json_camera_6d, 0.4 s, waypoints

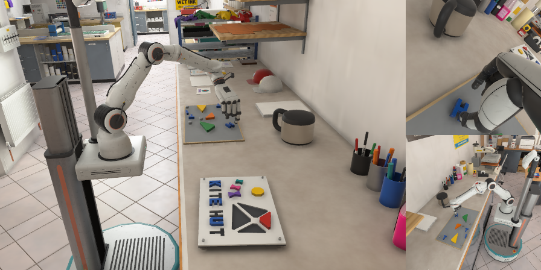R 159 -93 1805, 5 91 42, 50 34 -80, 39, tips 21 25 176, 21 108 178, 9 62 106, -14 57 94, -30 56 84. Base. Camera 764, -4 -90 -43
{"arm": {"position": [0.159, -0.093, 1.805], "rotation": [0.865, -0.249, 0.436, 0.499, 0.338, -0.798], "gripper": 0.039, "thumb": [0.021, 0.025, 0.176], "index": [0.021, 0.108, 0.178], "middle": [0.009, 0.062, 0.106], "ring": [-0.014, 0.057, 0.094], "little": [-0.030, 0.056, 0.084]}, "base": [0.000, 0.000, 0.000]}

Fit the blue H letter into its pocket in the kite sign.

{"arm": {"position": [0.162, -0.092, 1.834], "rotation": [0.874, -0.243, 0.420, 0.484, 0.361, -0.797], "gripper": 0.039, "thumb": [0.021, 0.025, 0.176], "index": [0.021, 0.108, 0.178], "middle": [0.009, 0.062, 0.105], "ring": [-0.014, 0.057, 0.093], "little": [-0.030, 0.056, 0.085]}, "base": [0.000, 0.000, 0.000]}
